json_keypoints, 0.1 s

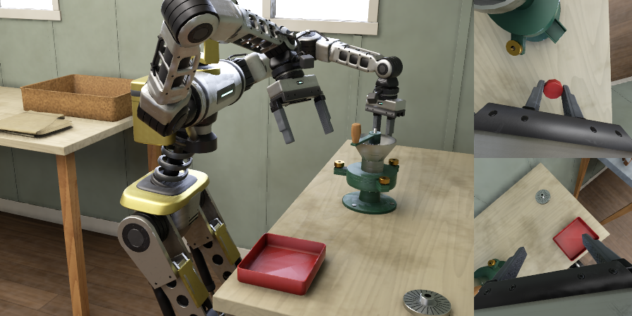R 366 -152 1092, 44 -25 -86, -50 -87 0, 110. L 467 366 950, 0 0 -100, -84 55 0, 34. Base. Camera 637 -1287 1425, -34 88 -32, 93 36 0
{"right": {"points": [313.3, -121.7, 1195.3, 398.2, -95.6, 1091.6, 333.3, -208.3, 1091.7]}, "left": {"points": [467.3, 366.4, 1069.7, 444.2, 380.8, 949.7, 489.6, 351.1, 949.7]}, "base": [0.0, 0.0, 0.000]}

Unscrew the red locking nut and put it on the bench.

{"right": {"points": [313.7, -121.9, 1195.4, 398.4, -95.9, 1091.7, 333.6, -208.5, 1091.9]}, "left": {"points": [484.9, 395.1, 1029.2, 469.0, 409.7, 909.2, 500.9, 381.5, 909.1]}, "base": [-0.1, 0.0, 0.000]}
